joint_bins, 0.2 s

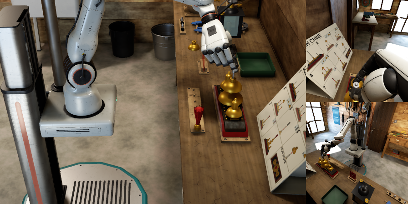R joints -16 12 99 -75 86 121, 666 -24 222, 49 -12 -86, -21 -98 2, 1, tips 22 51 176, 23 82 178, 9 64 89, -14 61 80, -31 59 72. Torso joints 440. Base. Camera 325 -1452 1040, 1 82 -57, 100 -2 -1

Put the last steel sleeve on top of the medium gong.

128 131 134 128 121 139 1 128 128 128 128 128 128 128 128 128 128 128 128 128 128 128 128 128 128 128
